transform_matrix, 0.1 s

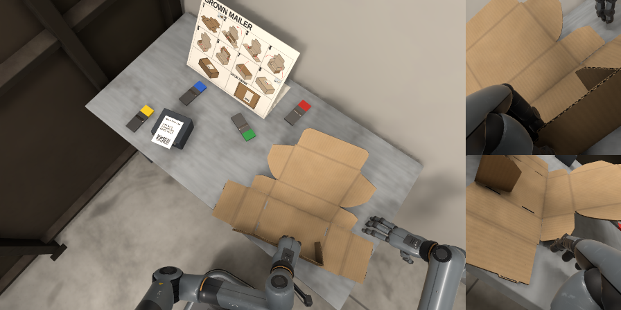R 631 -307 831, -2 -5 -100, 20 98 -5, 96, tips 17 -37 107, 32 130 106, 6 131 107, -21 131 104. L 445 -12 851, 8 1 -100, -99 -10 -8, 0, tips 17 -37 122, 24 -50 123, 6 -49 124, -14 -42 57. Base. Camera 359 163 1827, 28 14 -95, 49 -87 1
right matrix: -0.979 0.204 -0.020 0.631 0.204 0.978 -0.048 -0.307 0.009 -0.051 -0.999 0.831; gripper: 0.096; thumb: 0.017 -0.037 0.107; index: 0.032 0.130 0.106; middle: 0.006 0.131 0.107; ring: -0.021 0.131 0.104
left matrix: 0.103 -0.991 0.081 0.445 -0.995 -0.102 0.013 -0.012 -0.004 -0.082 -0.997 0.851; gripper: 0.000; thumb: 0.017 -0.037 0.122; index: 0.024 -0.050 0.123; middle: 0.006 -0.049 0.124; ring: -0.014 -0.042 0.057
base: 0.000 0.000 0.000

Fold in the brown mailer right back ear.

right matrix: -0.967 0.255 -0.018 0.668 0.255 0.965 -0.055 -0.293 0.004 -0.057 -0.998 0.837; thumb: 0.018 -0.037 0.106; middle: 0.006 0.131 0.108
left matrix: 0.108 -0.991 0.074 0.447 -0.994 -0.107 0.016 -0.011 -0.009 -0.075 -0.997 0.843; thumb: 0.023 -0.068 0.106; index: 0.023 -0.033 0.114; middle: 0.006 -0.029 0.110; ring: -0.013 -0.042 0.057
